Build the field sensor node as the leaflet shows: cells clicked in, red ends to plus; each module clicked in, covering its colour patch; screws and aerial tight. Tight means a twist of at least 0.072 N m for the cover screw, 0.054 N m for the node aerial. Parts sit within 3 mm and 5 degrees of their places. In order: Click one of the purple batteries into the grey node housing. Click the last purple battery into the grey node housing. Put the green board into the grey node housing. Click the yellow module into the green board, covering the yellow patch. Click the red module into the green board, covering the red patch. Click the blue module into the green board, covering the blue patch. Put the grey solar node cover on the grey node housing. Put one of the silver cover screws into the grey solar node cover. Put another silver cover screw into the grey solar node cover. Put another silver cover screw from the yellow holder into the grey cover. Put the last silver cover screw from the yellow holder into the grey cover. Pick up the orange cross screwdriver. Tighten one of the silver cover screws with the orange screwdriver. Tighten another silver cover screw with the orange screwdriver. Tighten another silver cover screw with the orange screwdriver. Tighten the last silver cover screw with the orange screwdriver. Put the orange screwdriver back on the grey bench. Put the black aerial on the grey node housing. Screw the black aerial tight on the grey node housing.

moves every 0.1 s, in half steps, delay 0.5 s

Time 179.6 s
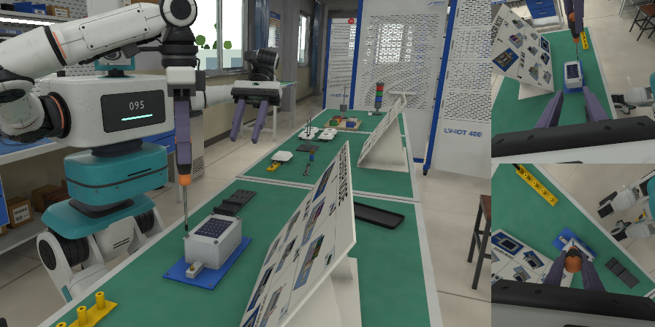C517 R470548418500600500480500598032e403505396 L499550472476571434406500534046e514529587

R500508500500550500500e494492502
R502506499500594500500e491484504
R502504499500612500500
R502504499500616500500
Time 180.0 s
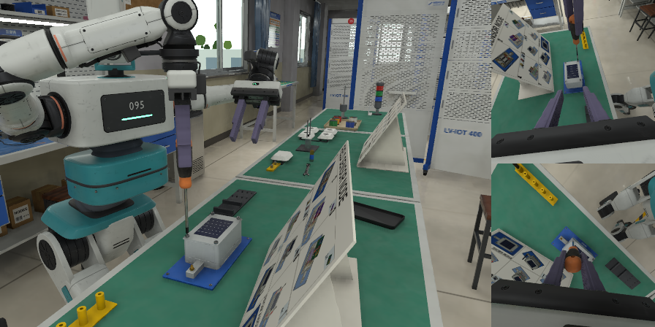C517 R470550418500600500480500598032e403506396 L499550472476571434406500534046e514529587

R500504497500616500500e491482504
R499504498500616500500
R499504498500618500500
R500504500500618500500e490482507
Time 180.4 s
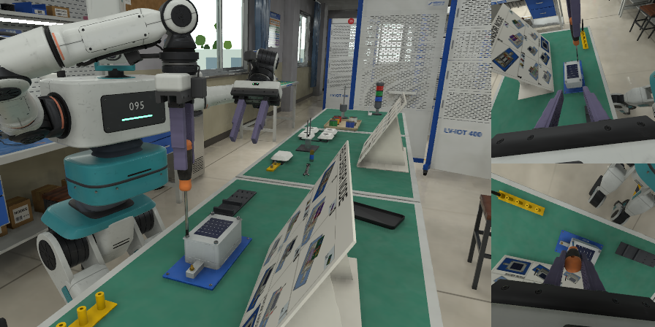C517 R470551418500600500527500596032e402504396 L499550472476571434406500534046e514529587

R500506500500616500500
R500506500500616500500
R500506500502616499500e490478510
R500506500502616499500
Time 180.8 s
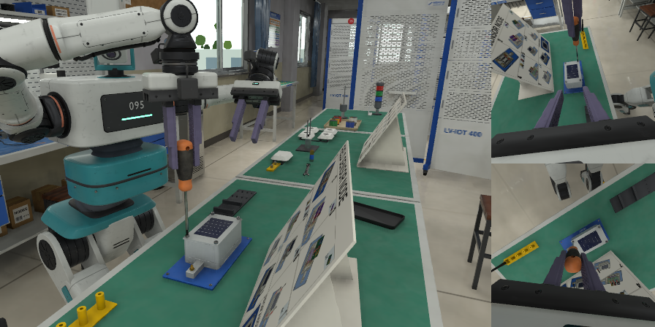C517 R470551418500600500592500539032e400500397 L499550472476571434406500534046e514529587

R500506500499616498500
R501506502500616500500
R500506500500616500500e492476516
R500506500499616498500
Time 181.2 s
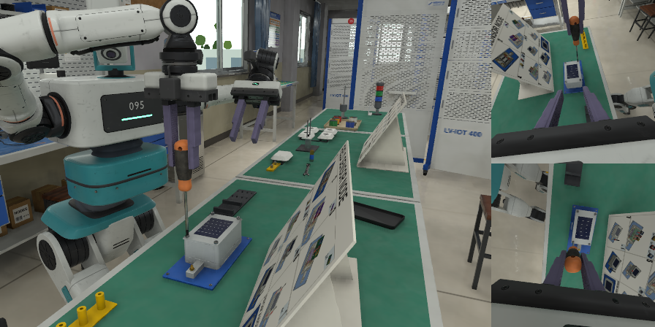C517 R470551418499600500588500452032e399497399 L499550472476571434406500534046e514529587

R501506502499618498500
R503506500500618500500e495474519
R502506499500616500500
R501506502499616498500
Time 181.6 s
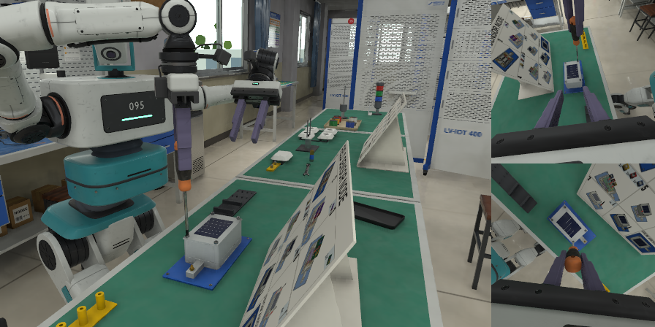C517 R470551418499600500518500402032e397492401 L499550472476571434406500534046e514529587

R501506502499616498500e496472528
R502506499500616500500e499482518
R502506499500616500500e502496506
R502506499500616500500e501498502
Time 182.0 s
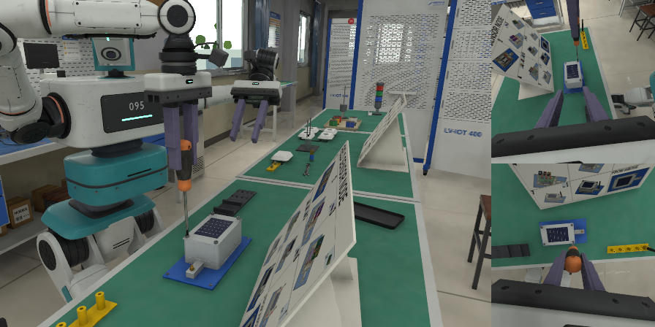C517 R470551418500600500434500425032e396486406 L499550472476571434406500534046e514529587

R502506499500616500500e502502499
R502506499500616500500
R502506499500618500500
R502506499500610500500
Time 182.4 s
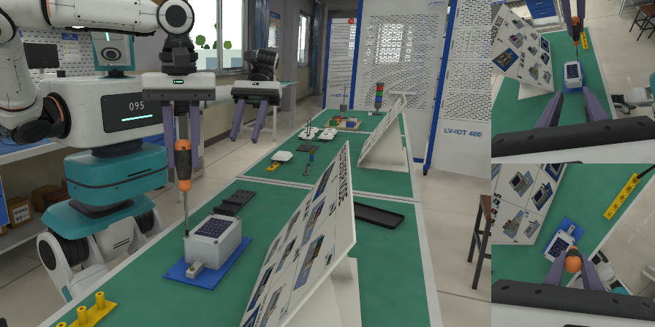C517 R470551418500600500400500504032e395481410 L499550472476571434406500534046e514529587

R502506499500566500500
R502506499500522500500
hold
R500506500
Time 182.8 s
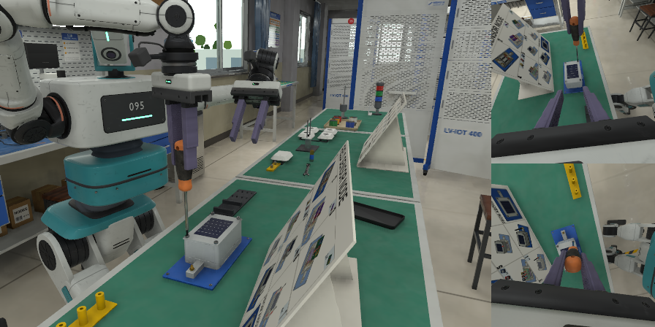C517 R470551418500600500440500580032e395480411 L499550472476571434406500534046e514529587

hold
R500498500
R500492500500492500500
R500492500500454500500
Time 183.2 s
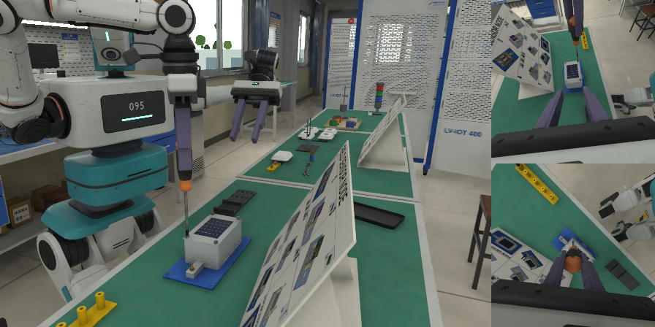C517 R470551418500600500478500598032e395477415 L499550472476571434406500534046e514529587

R500496500500412500500
R500500500500394500500
R500500500498392501500
R498498501498392501500
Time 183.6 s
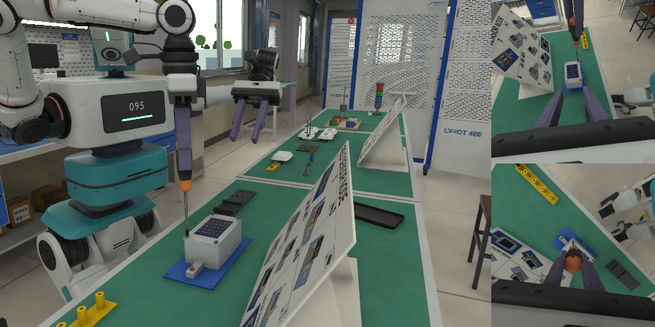C517 R470551418500600500477500597032e395477415 L499550472476571434406500534046e514529587

R500498500500394500500
R500500500502392499500e500520480
R499500498500392500500
R499500498500392500500
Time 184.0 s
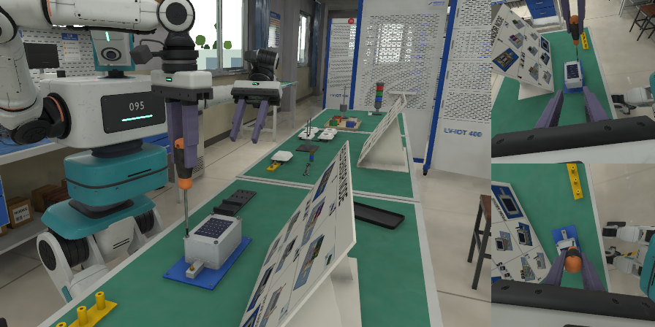C517 R470550418500600500422500563032e395481411 L499550472476571434406500534046e514529587

R498500501500392500500
R500500500500392500500
R500500500500392500500e506518488
R499500498500392500500
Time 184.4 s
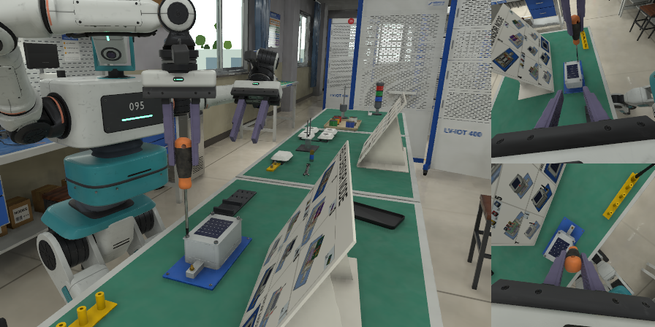C517 R470550418500600500401500484032e396486406 L499550472476571434406500534046e514529587

R499500498500392500500
R500500500500392500500
R502502499500400500500
R502508499500438500500e502510496
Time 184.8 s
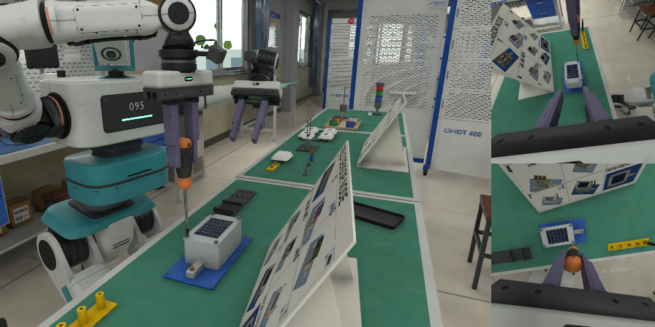C517 R470550418500600500446500416032e397492402 L499550472476571434406500534046e514529587

R500512500500488500500
R501508502500546500500
R501508502500592500500
R500506500500610500500
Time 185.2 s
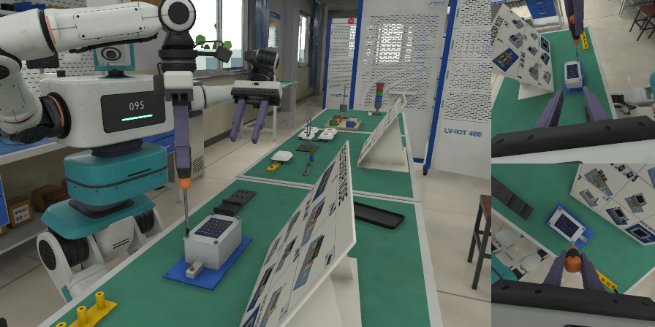C517 R470550418500600500525500403032e398496399 L499550472476571434406500534046e514529587

R500506500500614500500e491476512
R501506502500614500500
R501506502500614500500
R501506502500614500500
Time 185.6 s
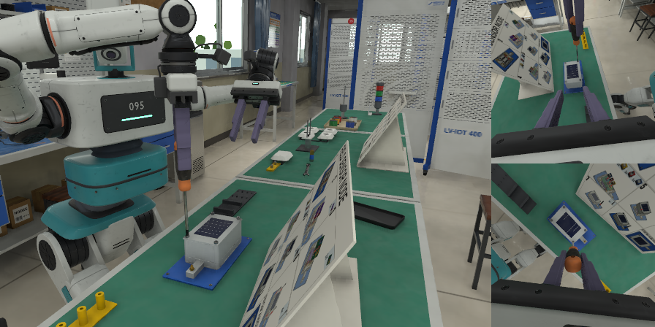C517 R470551418500600500517500402032e399497399 L499550472476571434406500534046e514529587

R501506502500614500500e495474519
R501506502500616500500
R503506500500616500500
R503506500500614500500
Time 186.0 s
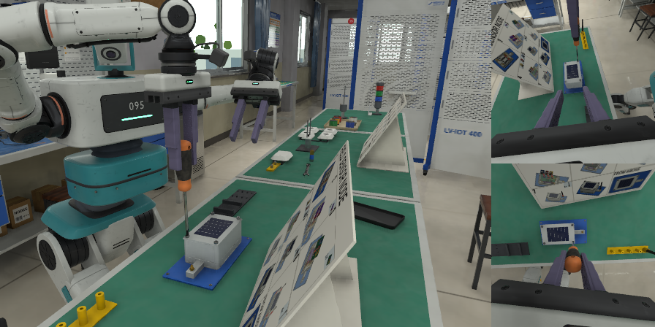C517 R470551418500600500437500423032e397492401 L498550472476571434406500534046e514529587

R502506499500614500500
R502506499500614500500e498472527
R502506499500606500500
R502506499500568500500
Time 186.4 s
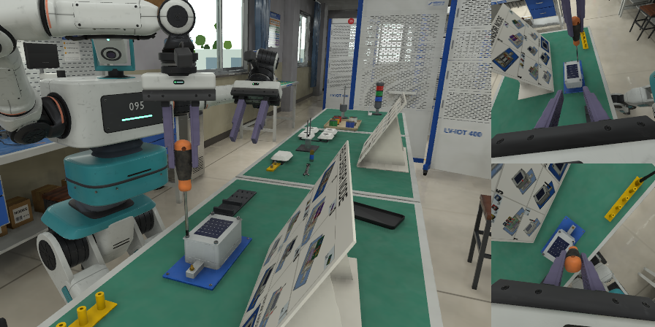C517 R470551418500600500400500499032e396487405 L499550472476571434406500534046e514529587

hold
R500506500500506500500
hold
R500502500
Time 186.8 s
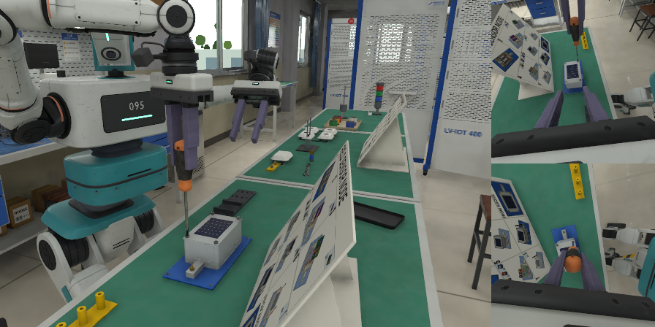C517 R470551418500600500434500575032e396482410 L499550472476571434406500534046e514529587

R500490500500494500500
R500476500500478500500
R501470504500444500500
R503480510500412500500
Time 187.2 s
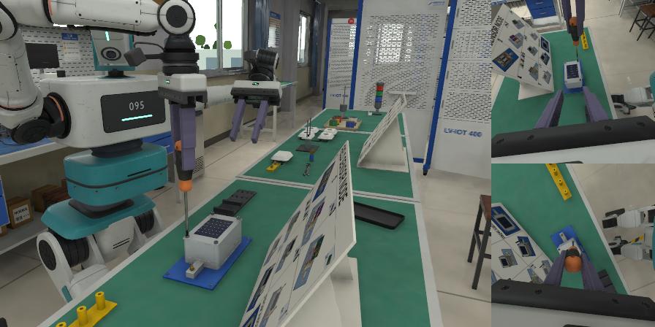C517 R470551418500600500449500586032e396480412 L499550472476571434406500534046e514529587

R507488512500398500500
R508490514500396500500
R507492515500396500500
R506494518500396500500e511512494
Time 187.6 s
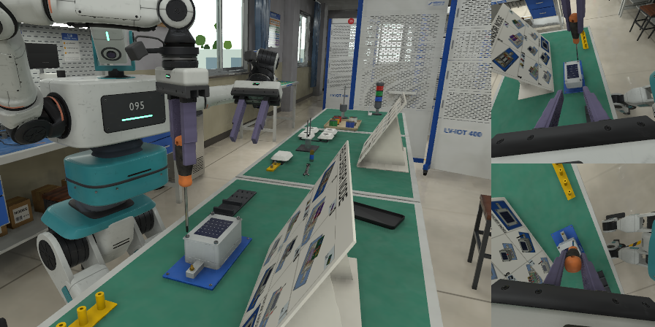C517 R470548418500600500438500578032e395480412 L499550472476571434406500534046e514529587

R506494518500396500500
R506494518499396498500
R506496518500396500500
R508498517500396500500
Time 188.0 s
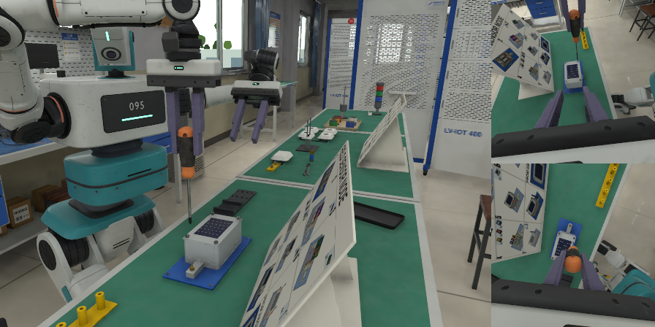C517 R472545421500600500401500512032e398484409 L499550472476571434406500534046e514529587

R509498518500396500500
R507498520500396500500e517512499
R506498518500396500500
R506498518500394500500
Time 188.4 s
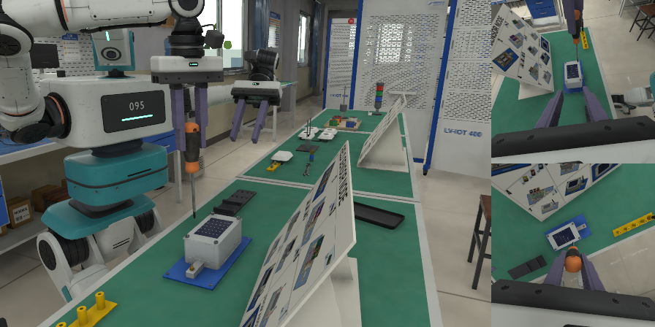C517 R473544425500600499423500436032e401487407 L499550472476571434406500534046e514529587

R506498518500394500500
R507500520500396500500
R507500520500396500500e520514503
R507500520500396500500e519510505
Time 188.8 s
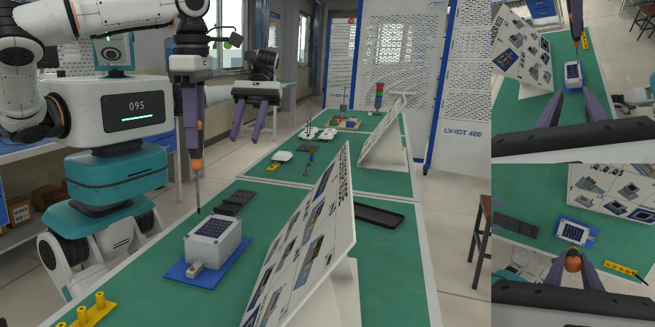C517 R475543429500600500493500400032e405491406 L499550472476571434406500534046e514529587

R506502518498396501500e513498510
R508502517498396501500e510498510
R507500520500396500500e513504508
R506502518500396500500e509498508
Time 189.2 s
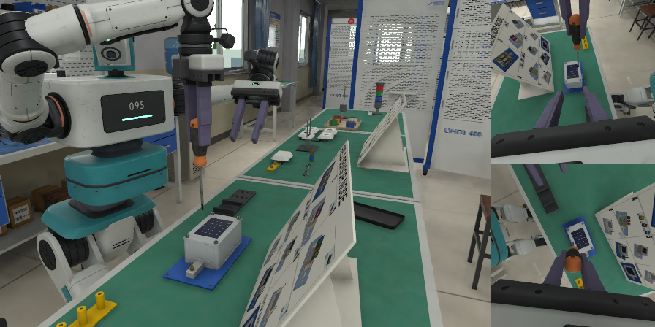C517 R476543434500600500567500426032e409495405 L499550472476571434406500534046e514529587

R506504518500394500500e510502507
R506504518500394500500e512502509
R508506517498396501500e510500510
R508506517500396500500e515506506
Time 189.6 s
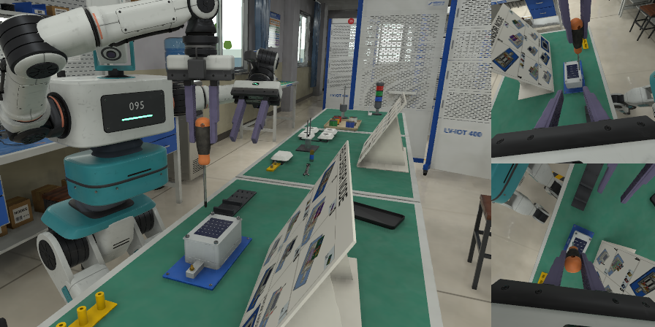C517 R478543438500600500600500498032e412496407 L499550472476571434406500534046e514529587

R507508515500396500500e516516501
R505510514500400500500e517520499
R503510510500416500500e513520498
R501510504500438500500e508514497
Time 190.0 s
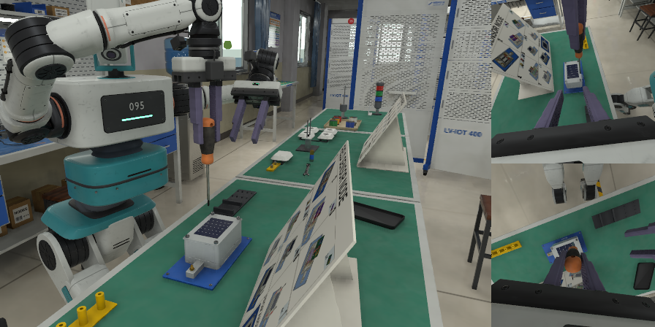C517 R479544442500600500570500571032e414497409 L499550472476571434406500534046e514529587

R501506502500466500500
hold
R500500500500498500500
hold
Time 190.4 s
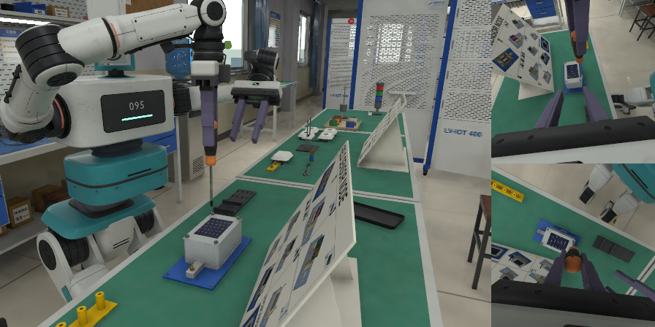C517 R481546445500600500501500600032e418499409 L499550472476571434406500534046e514529587

hold
R500508500
R500516500
R500518500
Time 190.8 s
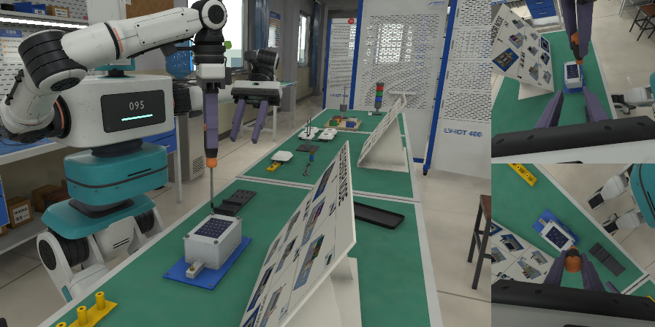C517 R481547445500600500479500598032e419501409 L499550472476571434406500534046e514529587

R500514500500508500500
R500510500500550500500
R502508499501594502500
R502506499501612502500e491484504
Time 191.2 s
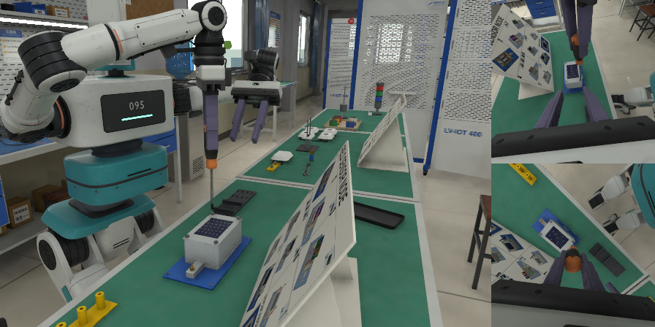C517 R481549445500600500479500598032e419502409 L499550472476571434406500534046e514529587

R500506500500616500500
R500506500500616500500
R499506498502616499500e489478506
R499506498502618499500
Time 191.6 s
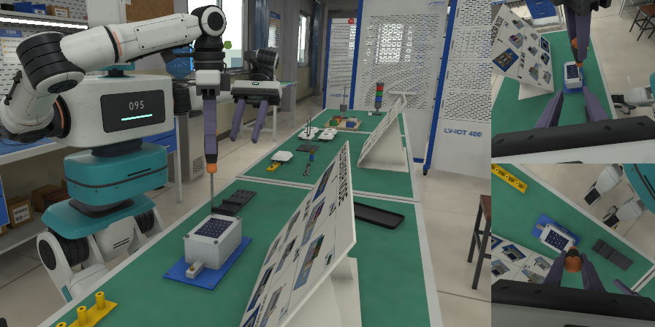C517 R481550445500600500505500600032e418502408 L498550472476571434406500534046e514529587

R500506500500618500500e488476511
R500506500501616502500
R500506500500616500500
R498506501502618499500e487474512
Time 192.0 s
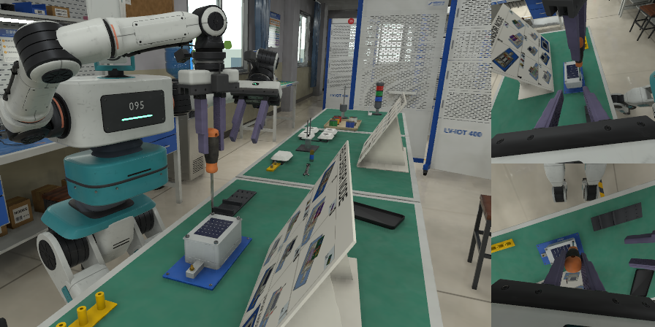C517 R481550445500600499580500559032e417498410 L499550472476571434406500534046e514529587

R498508501502618499500
R500508500500616500500
R501508502500616500500e491472522
R501508502500618500500e488468524
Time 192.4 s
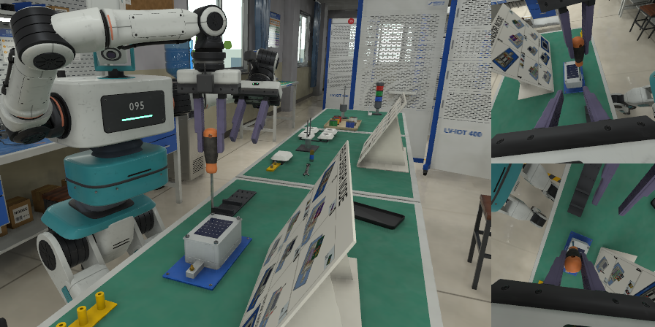C517 R481550445500600500597500474032e414493412 L499550472476571434406500534046e514529587

R500508503500618500500e489472526
R501508502500616500500e489474526
R501508502500616500500e492474529
R501508502500616500500e491474532
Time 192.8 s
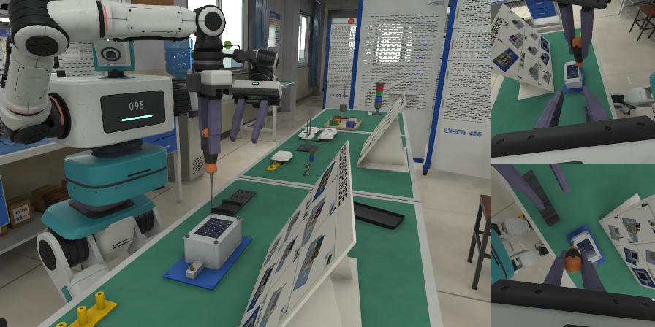C517 R480550445500600500540500408032e412487415 L499550472476571434406500534046e514529587

R501508502500616500500e492474536
R501508502500618500500
R501508502500618500500e497486525
R501508502500616500500e500496507
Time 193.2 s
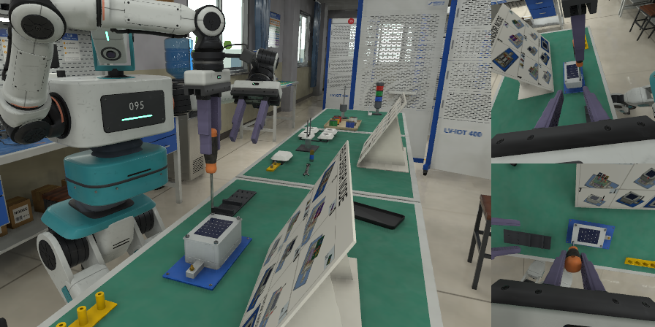C517 R480550445500600500454500411032e410481421 L498550472476571434406500534046e514529587

R501508502500616500500e502500499
R500508500500616500500e500496507
R502508499500616500500
R502508499500618500500
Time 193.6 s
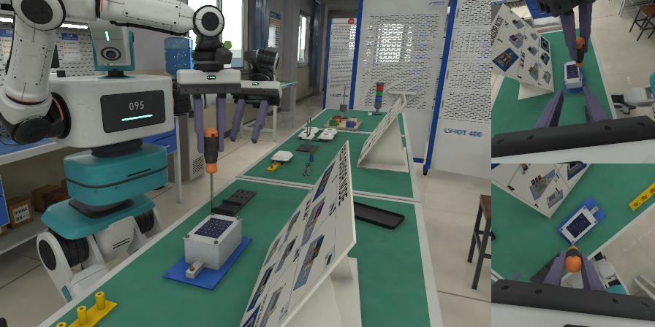C517 R481550445500600500402500481032e408475428 L498550472476571434406500534046e514529587

R500508500500610500500e500480553
R500508500500568500500e502486542
Re502496519
hold
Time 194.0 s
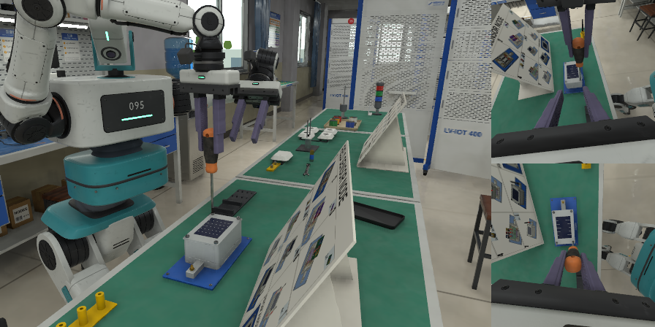C517 R481550445500600500423501564032e408474430 L498550472476571434406500534046e514529587

hold
R500500500
R500492500501492502500
R500492500501452502500
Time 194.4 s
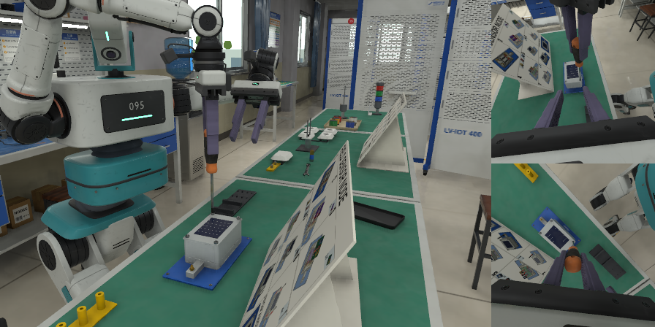C517 R481550445500600500476500597032e407470439 L499550472476571434406500534046e514529587

R500496500500406500500
R500500500500388500500
R498500501500386500500e506530442
R498498501500386500500
R499498498500386500500
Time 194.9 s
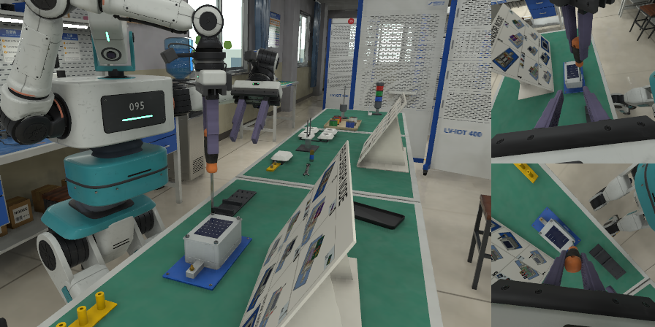C517 R481550445500600500474500597032e407470439 L499550472476571434406500534046e514529587

R500500500500384500500
R500500500500384500500
R500500500500386500500
R499500498500386500500
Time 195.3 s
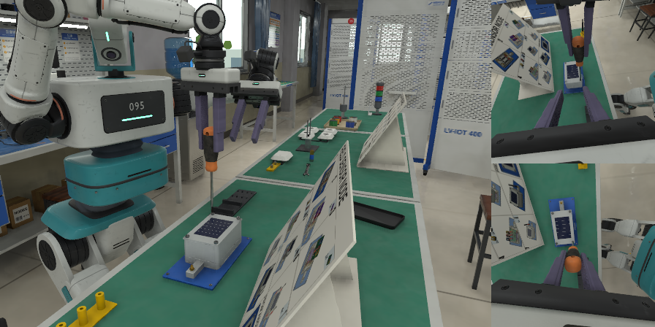C517 R481550446500600500413500549032e408475429 L499550472476571434406500534046e514529587

R497500500500384500500e507522477
R499500498500384500500e505514486
R500500500500384500500
R500500500500384500500
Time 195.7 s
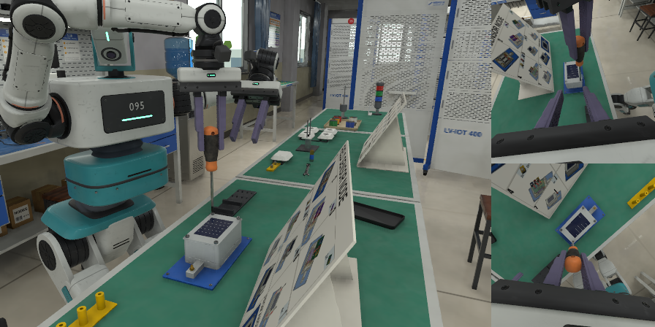C517 R481549445500600500407500463032e410481420 L499550472476571434406500534046e514529587

R500500497500384500500e511524484
R500500497500386500500
R502500499500386500500
R500500500498384501500
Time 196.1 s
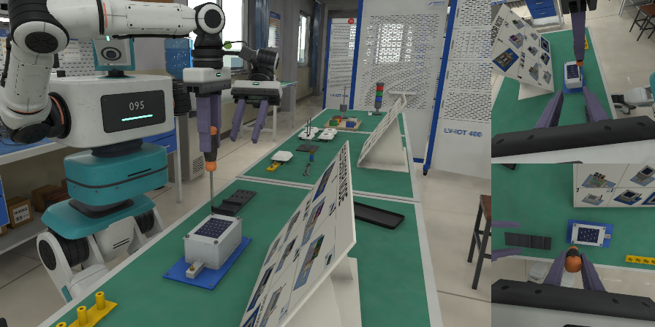C517 R480549445500600500471500404032e411486416 L499550472476571434406500534046e514529587

R501500502498384501500e514520495
R501500502498384501500
R503500500500384500500
R503502500501392502500
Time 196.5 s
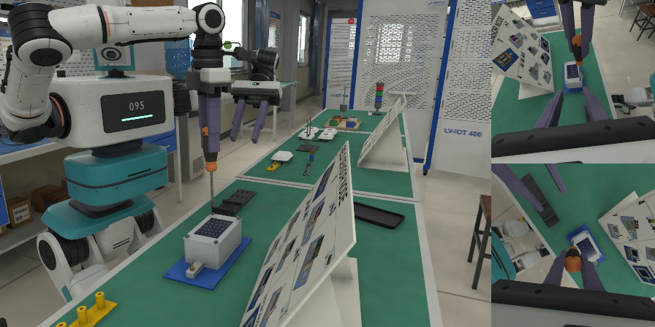C517 R481549445501600500556500417032e413492412 L499550472476571434406500534046e514529587

R500508500498434501500e505512496
R500512500498486501500e499502498
R500508500500546500500e493492500
R499508498500594500500e490484503
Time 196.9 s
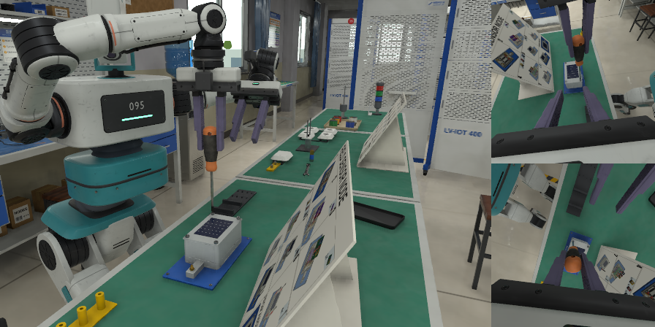C517 R481549445500600499600500492032e416497410 L499550472476571434406500534046e514529587

R499506498500614500500e488480504
R500506500500618500500
R498506501500618500500
R498506501500618500500
